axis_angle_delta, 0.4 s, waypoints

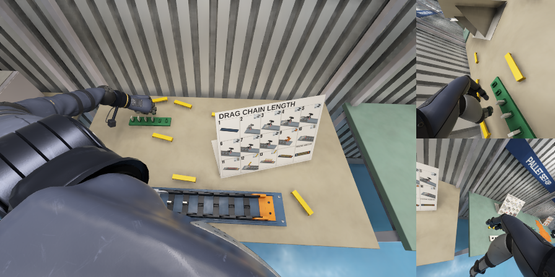R 441 -440 422, 0 0 -100, 100 0 0, 96, tips 15 -12 123, 21 106 124, 4 106 125, -13 107 122, -28 104 102. L 409 568 74, 34 22 -91, -53 85 0, 6, tips 15 -31 125, 16 -62 126, 7 -43 74, -10 -40 66, -21 -39 60. Base. Camera 107 37 752, 43 28 -86, 55 -84 0

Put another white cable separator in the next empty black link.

right position: 0.0 0.0 0.0; thumb: 0.0 0.0 0.0
left position: -0.1 -0.3 -3.6; rotation: 0.69 -0.18 -0.70 0.2; gripper: 0.6; thumb: 0.0 0.0 0.0; index: -0.1 0.1 0.0; middle: 0.0 0.0 0.0; ring: 0.0 0.0 -0.1; little: 0.0 0.0 0.0
base: 0.0 0.0 0.0
